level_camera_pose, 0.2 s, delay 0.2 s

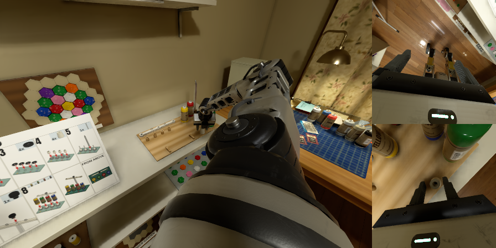R 94 491 649, -1 91 42, 100 0 2, 43. L -334 225 -98, 0 100 0, 41 0 91, 110. Base. Head -66 35. Camera 535, 0 58 81, 100 0 0
R524623412499591542600500502043 L416556225500600500541500591110 B500500500 E500500

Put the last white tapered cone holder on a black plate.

R524625412500591542600500502043 E501500
